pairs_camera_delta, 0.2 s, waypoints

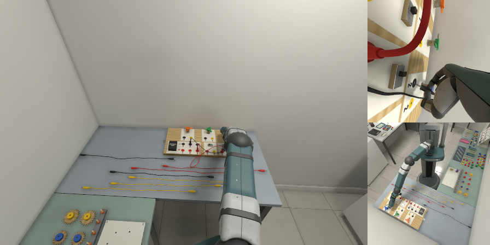R 324 84 1190, 63 26 73, -50 -58 64, 1, tips 17 35 106, 19 56 108, 7 45 63. Base. Camera 873, 0 -77 -63

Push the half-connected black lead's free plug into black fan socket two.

position x=-3 y=+6 z=+4 rotation rx=-0.1 ry=-0.2 rz=+0.1 grip=-1 thumb thumb_x=+1 thumb_y=+5 thumb_z=-2 index index_x=+1 index_y=-5 index_z=-3 middle middle_x=+0 middle_y=-1 middle_z=+1 | base forward=+0 left=+0 turn_left=+0.0
